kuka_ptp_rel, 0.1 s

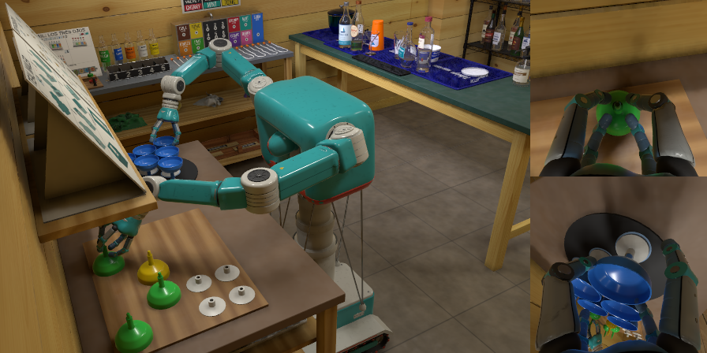R joints 75 107 -72 123 104 -52 -92, 430 -383 96, 37 27 -89, -58 81 1, 76, tips 0 -47 123, 76 0 121, 0 43 123, -75 0 122. L joints 87 33 -72 58 -122 53 -1, 749 141 72, 70 -11 -71, 39 -78 49, 31, tips 0 22 123, 22 0 123, 0 -23 123, -22 0 123. Torso joints 318. Base. Camera 796 1289 871, -37 -79 -49, -89 45 -5

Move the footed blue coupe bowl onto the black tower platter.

R: PTP_REL {A1 -0.05, A2 0.06, A3 -0.03, A4 0.09, A5 -0.04, A6 0.09, A7 0.02}
R: GRIP(61.2)
L: PTP_REL {A1 0.02, A2 -0.33, A3 -0.01, A4 -0.51, A5 0.04, A6 -0.14, A7 -0.18}
L: GRIP(24.3)
L: SET_thumb({thumb_x 0.0, thumb_y -1.5, thumb_z 0.0})
L: SET_index({index_x -2.5, index_y 0.0, index_z 0.1})
L: SET_middle({middle_x 0.0, middle_y 1.9, middle_z 0.1})
L: SET_ring({ring_x 1.9, ring_y 0.0, ring_z 0.1})
